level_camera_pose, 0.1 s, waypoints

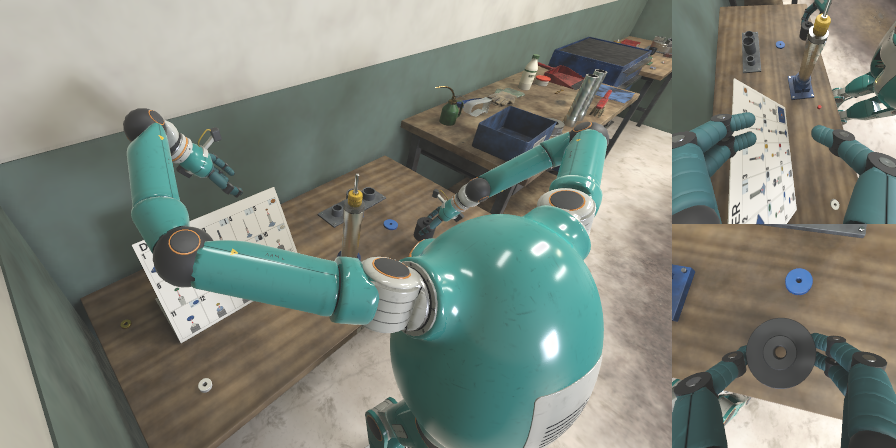R 360 821 948, -43 87 26, 55 2 84, 60, tips 0 -42 145, 12 35 147, -12 35 147. L -222 511 717, 55 77 34, 53 -1 -85, 57, tips 0 37 136, 12 -37 137, -12 -37 137. Base. Camera 921, 3 66 75, 100 -5 0
R590705487457587526555502584060t500500500i500500500m500500500 L445628429555577534553499415057t500500500i500500500m500500500 B500500500

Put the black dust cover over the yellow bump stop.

R580683487457587526555502583045t500523496i500481496m500481496 L445628429555577534553499415056
